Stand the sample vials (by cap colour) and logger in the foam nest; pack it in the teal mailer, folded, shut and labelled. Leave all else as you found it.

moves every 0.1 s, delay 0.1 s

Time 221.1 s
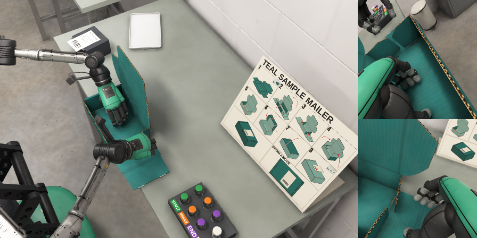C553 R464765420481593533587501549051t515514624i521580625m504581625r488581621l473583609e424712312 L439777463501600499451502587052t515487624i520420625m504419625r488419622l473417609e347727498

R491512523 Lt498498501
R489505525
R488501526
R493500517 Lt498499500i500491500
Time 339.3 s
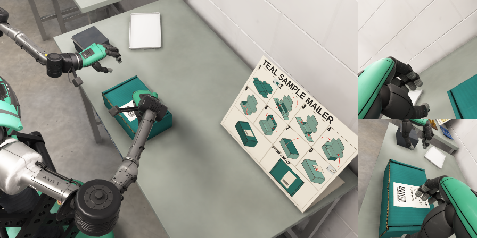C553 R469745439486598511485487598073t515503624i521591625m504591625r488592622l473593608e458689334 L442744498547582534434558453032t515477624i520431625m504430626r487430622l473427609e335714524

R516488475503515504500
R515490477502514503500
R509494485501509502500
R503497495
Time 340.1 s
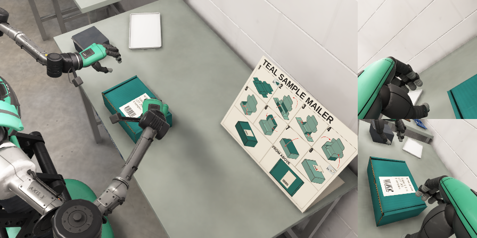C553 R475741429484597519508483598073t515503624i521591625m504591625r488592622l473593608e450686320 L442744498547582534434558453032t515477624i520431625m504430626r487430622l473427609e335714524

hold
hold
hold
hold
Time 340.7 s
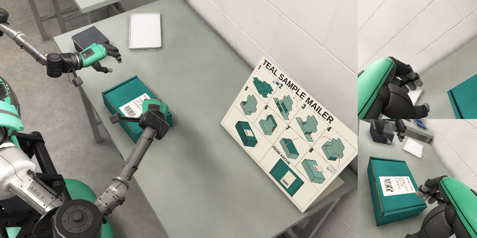C553 R475741429484597518508483598073t515503624i521591625m504591625r488592622l473593608e450686321 L442744498547582534434558453032t515477624i520431625m504430626r487430622l473427609e335714524

done
